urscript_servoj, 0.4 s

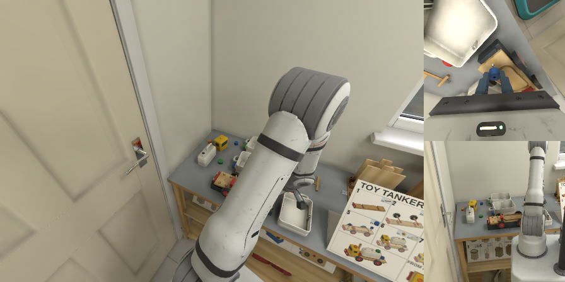R joints 98 28 127 -132 -26 66, 71 -444 865, 31 -15 -94, 46 89 1, 24. Torso joints 491. Base. Head -51 39. Camera -22 83 1534, 49 -60 -63, -78 -63 0
servoj([1.7120, 0.4959, 2.2110, -2.3090, -0.4588, 1.1451])
rq_move(200)
set_torso([0.491])
set_base([0.000, 0.000, 0.0000])
set_head([-0.8881, 0.6801])

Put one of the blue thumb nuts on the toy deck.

servoj([1.7146, 0.5163, 2.2063, -2.2834, -0.4471, 1.1215])
rq_move(226)
set_base([0.000, 0.000, 0.0001])
